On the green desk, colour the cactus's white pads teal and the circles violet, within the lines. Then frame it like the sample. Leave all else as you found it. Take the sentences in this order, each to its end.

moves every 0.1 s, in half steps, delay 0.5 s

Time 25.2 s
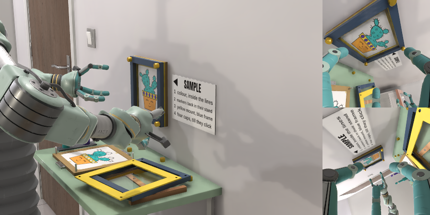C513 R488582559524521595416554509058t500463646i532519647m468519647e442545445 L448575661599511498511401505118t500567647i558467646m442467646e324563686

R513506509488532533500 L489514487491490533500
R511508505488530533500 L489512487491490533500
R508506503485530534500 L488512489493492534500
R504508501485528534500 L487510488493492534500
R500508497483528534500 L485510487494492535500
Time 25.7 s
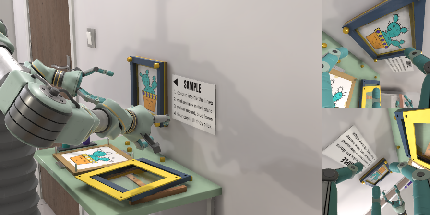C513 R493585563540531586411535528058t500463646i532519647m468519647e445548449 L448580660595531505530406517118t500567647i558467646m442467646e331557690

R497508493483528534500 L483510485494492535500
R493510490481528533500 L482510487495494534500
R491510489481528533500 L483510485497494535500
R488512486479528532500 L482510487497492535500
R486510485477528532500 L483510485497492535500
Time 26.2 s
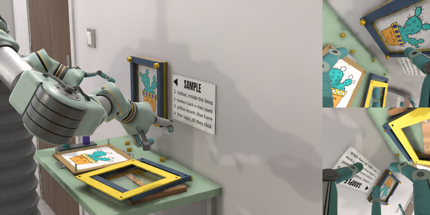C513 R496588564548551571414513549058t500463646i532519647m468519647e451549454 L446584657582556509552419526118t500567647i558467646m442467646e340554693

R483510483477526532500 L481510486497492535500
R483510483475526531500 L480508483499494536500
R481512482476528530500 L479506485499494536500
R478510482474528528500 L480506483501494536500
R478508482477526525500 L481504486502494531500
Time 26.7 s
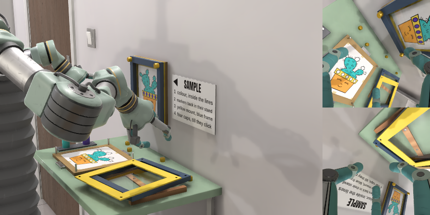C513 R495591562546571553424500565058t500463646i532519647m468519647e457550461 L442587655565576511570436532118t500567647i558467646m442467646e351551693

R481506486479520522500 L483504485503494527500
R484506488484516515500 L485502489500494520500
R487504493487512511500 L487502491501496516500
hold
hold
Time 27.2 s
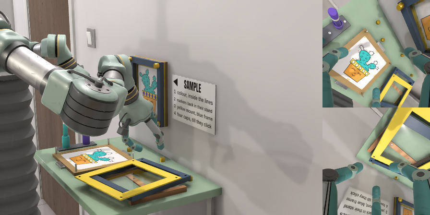C513 R491594557536588530440497580058t500463646i532519647m468519647e464549470 L438590652542590513582456536118t500567647i558467646m442467646e363546693

hold
hold
L492498504497496500500t500490500i492504500m508504500
L486498509495490504500t500487500i489506500m511506500
L474500518493482507500i489506500m511506500
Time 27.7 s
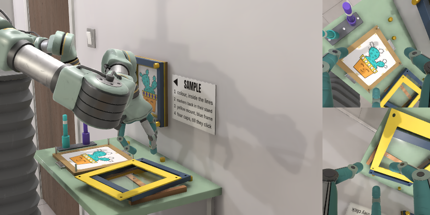C513 R488596555527595516450500587058t500463646i532519647m468519647e468548476 L434592649527595516587469539118t500567647i558467646m442467646e371541692

L466500527491476509500t500495500i489506500m511506500
L459502532490472510500t500497500i489506500m511506500
L454502536489470509500t500496500i489506500m510506500e457492516
R497496498 L453502538487468511500t500494500i490506500m510506500e455492514
L453502538487468511500t500492500i490506500m510506500e452492515
L453502538486468512500t500489500i490506500m510506500
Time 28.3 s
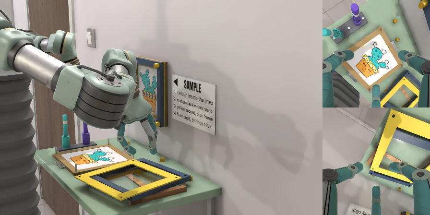C513 R488596555527595515450500587058t500463646i532519647m468519647e468548476 L432592651523596514585473545094t500555647i547472646m453472646e370540693

L453502538489468512500t500488500i490506500m510506500
L453502538489466512500t500488500i491505500m509505500
L456502537489468512500t500487500i496503500m504503500
L458502534487470511500t500496500
L463502530489474509500t500491497i488507495m512507495
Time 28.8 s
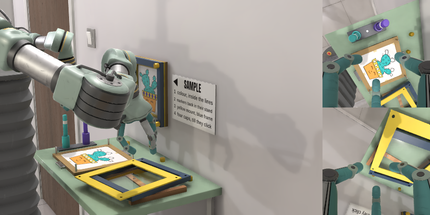C513 R488596554527595515450500587058t500463646i532519647m468519647e468548476 L422593659513599510574484566065t500546647i532481647m468481647e360538696

L472500522493480507500t500496500i499501500m502501500
L479498515496488505500t500491497i491505496m509505496
L488498506499494502500t500482493i482511490m518510490
Lt500500501i504498502m496498502
Li510494505m490494505
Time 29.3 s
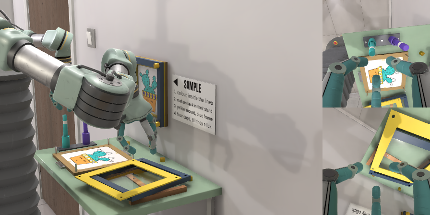C513 R488596555527595515450500587058t500463646i532519647m468519647e468548476 L413594667503600503557496582040t500531647i523487646m477487646e350534699

hold
hold
hold
hold
hold
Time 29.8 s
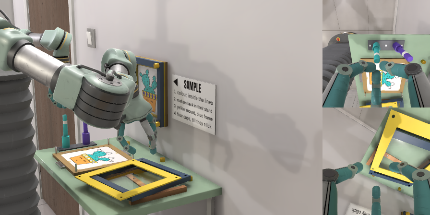C513 R488596555527595515450500587058t500463646i532519647m468519647e468548476 L409594670500600500550500587015t500519644i512493643m488493643e345533700

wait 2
L498506499
L497518500
L493538503
L492552504
L493562503
L496566502
L498564499500500500500
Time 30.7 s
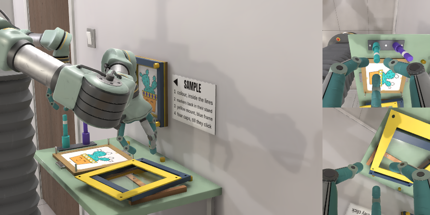C513 R488596555527595515450500587058t500463646i532519647m468519647e468548476 L409594670500600500550500587034t500525647i521488647m479488647e346533700

L497558500
L498544499
L498528499
L498514499
hold
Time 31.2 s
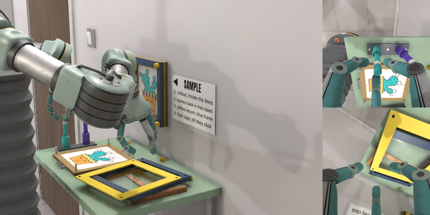C513 R488596555527595515450500587058t500463646i532519647m468519647e468548476 L409606671500600500550500587034t500525647i521488647m479488647e344539698

hold
hold
L500504497
L501510498
L501516498
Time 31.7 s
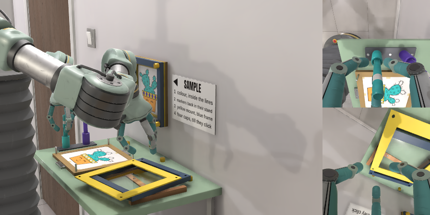C513 R488596555527595515450500587058t500463646i532519647m468519647e468548476 L409615671500600500550500587034t500525647i521488647m479488647e344545697

L501514498
hold
hold
hold
Lt500496500i496502500m504502500
Lt500488500i489506500m510506500
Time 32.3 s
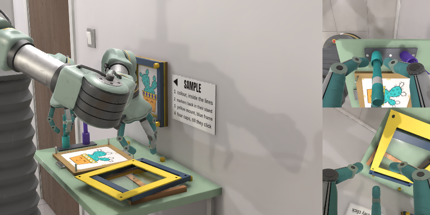C513 R488596554527595515450500587058t500463646i532519647m468519647e468548476 L409617671500600500550500586034t500525647i521488647m479488647e344546696

Lt500496499i498501499m502501499
Lt500495498i493504497m507504497
Lt500496500i496503500m505503500
Lt500496499i496503499m504502499
Lt500495498i494504497m506504497
Lt500494497i492504495m507505495
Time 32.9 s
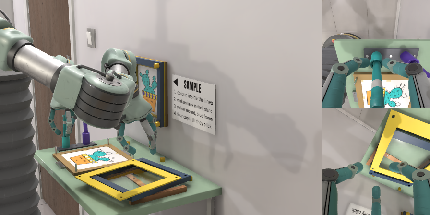C513 R488596555527595515450500587058t500463646i532519647m468519647e468548476 L409618670500600500550500587026t500520647i518490647m482489647e345546696

Lt500494497i492504496m508505496
hold
L498498499m507504497
hold
hold
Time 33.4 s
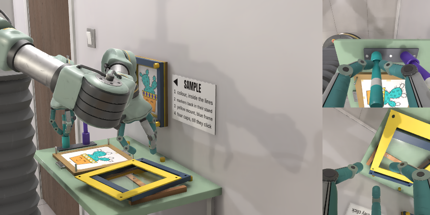C513 R488596554527595515450500587058t500463646i532519647m468519647e468548476 L409618670500600500550500587013t500515646i512493646m488492646e345546696

L498484499t500488494i486508491m515509491
L498470499t500480489i476514483m524515482
L498446499t500477486i472516479m528517478
L500434497t500477486i473515479
L508426496
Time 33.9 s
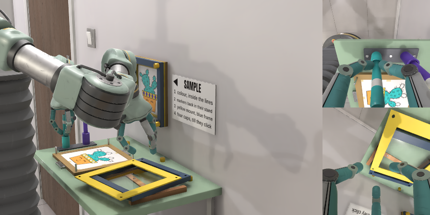C513 R488596555527595515450500587058t500463646i532519647m468519647e468548476 L409618670500600500550500587012t500514645i512493645m488493645e345546696

L523434489
L554458477m527517478
L583488464
L606510456
L613518453
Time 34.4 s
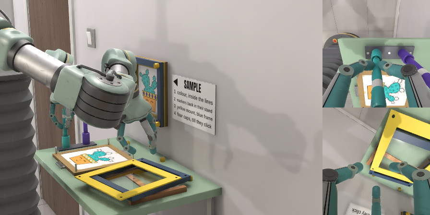C513 R488596555527595515450500587058t500463646i532519647m468519647e468548476 L409611670500600500550500587010t500513645i510494645m489493645e345543697

L603520456
L589518463
L564520473
L543524482e542530469
L523532489
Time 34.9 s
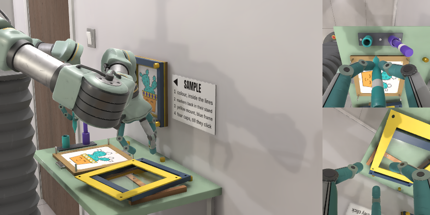C513 R488596555527595515450500587058t500463646i532519647m468519647e468548476 L422604665500600500550500587010t500513645i510494645m489493645e359541696

L509536494
L502534497
L498528499
R497498500 L498516499
L497506500
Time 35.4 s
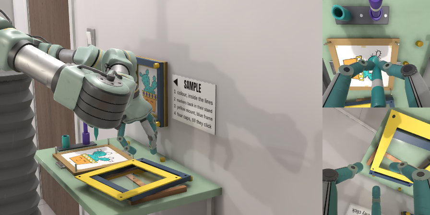C513 R488596554527595515450500587058t500463646i532519647m468519647e468547476 L440609658499600500550500587010t500513645i510494645m489493645e377546688

hold
hold
hold
hold
L497498500
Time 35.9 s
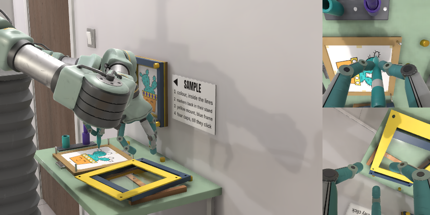C513 R488596554527595515450500587058t500463646i532519647m468519647e468547475 L442617657500600500550500586010t500513645i510494645m489493645e378551685

hold
hold
L499500502
L499502502
L500504500i474514480m527518477
L498504499
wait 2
L499498502
L501498506
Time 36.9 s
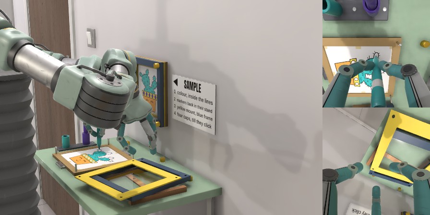C513 R488596554527595515450500587058t500463646i532519647m468519647e468548476 L442617657500600500550500587010t500513645i510494645m489493645e377551685

L497498510
L493498513
L490498510
L489498505
L491498499
L494498495
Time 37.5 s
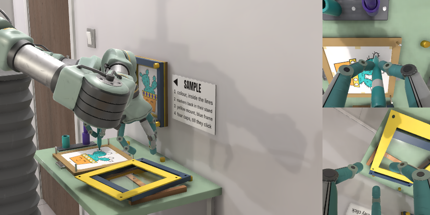C513 R488596554527595515450500587058t500463646i532519647m468519647e468548476 L442618658500600500550500587010t500513645i510494644m489493645e378552685

L495498489
L499498484
L502498480
L506498477
L507498483
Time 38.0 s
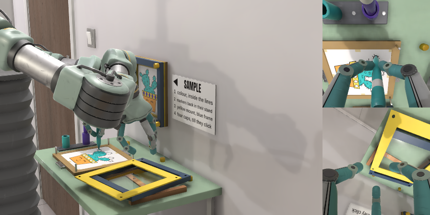C513 R488596554527595515450500587058t500463646i532519647m468519647e468548476 L441618659500600500550500587010t500513645i510494645m489494645e376552686

L507498490
L504498498
L503498502t499477485i475515481m527518477
L501498508
L501498516
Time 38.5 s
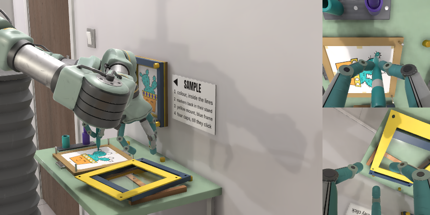C513 R488596554527595515450500587058t500463646i532519647m468519647e468548476 L442618656500600500550500586010t500513645i510494644m489494645e377552685

L496498519
L492498521
L488498516
L487498511
L489498505
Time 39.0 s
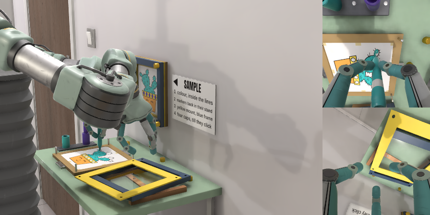C513 R488596554527595515450500587058t500463646i532519647m468519647e468548476 L443618655500600500550500586009t500513645i510494645m489493645e379552684

L490498500
L492498497
L494498491
L498498486
L502498480
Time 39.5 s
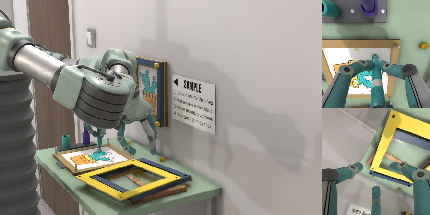C513 R488596554527595515450500587058t500463646i532519647m468519647e468548476 L442618659500600500550500587009t500513645i510494645m489493645e377552685

L507498480
L509498484
L507498493
L503498500
L497498510
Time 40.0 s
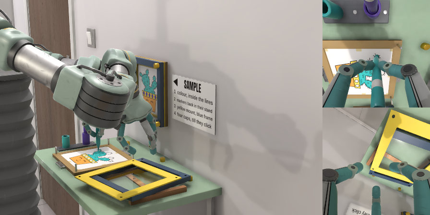C513 R488596554527595515450500587058t500463646i532519647m468519647e468548476 L441618658500600500550500587009t500513645i510494645m489493645e376552685

L495498516
L492498519
L489498515
hold
L494498501
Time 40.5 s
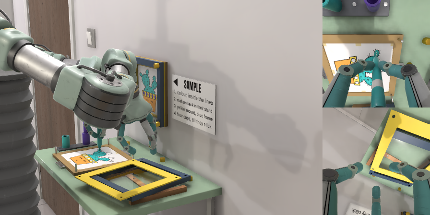C513 R488596554527595515450500587058t500463646i532519647m468519647e468548476 L443618655500600500550500587009t500513645i510494645m489493645e379552684

L500498490
L503498482
L502494484
L503488490
L520486480
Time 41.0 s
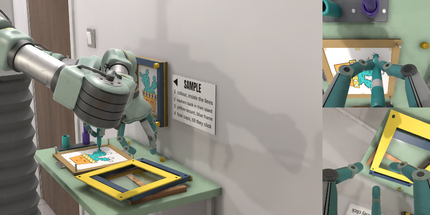C513 R488596554527595515450500587058t500463646i532519647m468519647e468548476 L442618659500600500550500587009t500513645i510494645m489493645e377551685

L540486465
L550492455t499477485i475514481m527519476
L544498460
L528504476
L511506488
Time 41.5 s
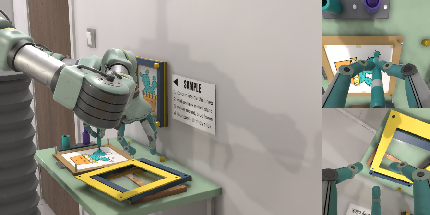C513 R488596554527595515450500587058t500463646i532519647m468519647e468548476 L442617656500600500550500586009t500513645i510494645m489493645e378551685

L500506500
L494504501
L496502502
hold
L498498499
